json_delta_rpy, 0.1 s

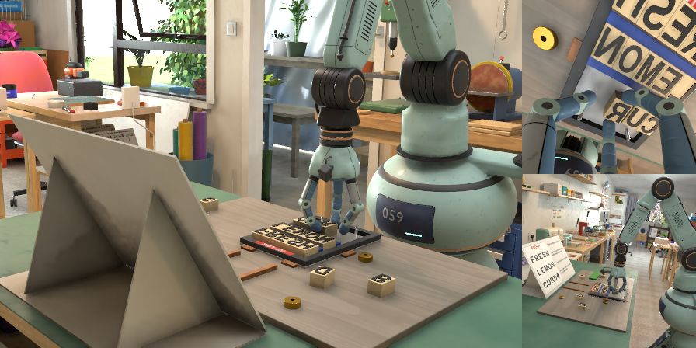R 344 19 46, 1 0 -100, -3 -100 0, 39, tips 0 -27 146, 24 13 146, -25 14 147. Base. Camera 1264 735 412, -69 -68 -23, -70 71 2

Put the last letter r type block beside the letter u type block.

{"arm": {"position": {"x": 0.0, "y": -1.5, "z": -1.4}, "grip": 0.17}}
